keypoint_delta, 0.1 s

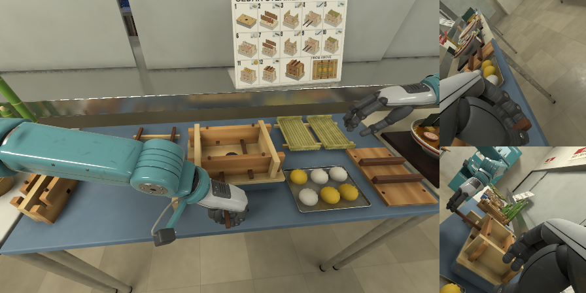R 340 288 357, -41 91 4, -91 -41 9, 30, tips 15 24 125, 24 70 126, 6 69 126. L 18 414 185, 2 100 3, -99 2 -16, 7, tips 15 -35 125, 24 -56 126, 6 -58 125. Base. Head -5 45. Camera 496, 0 70 71, 100 0 0

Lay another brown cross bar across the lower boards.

Rt500499500i500500500m500500500 L497500535507500502493500500t502485495i498508497m499506497 B500500500 E500500
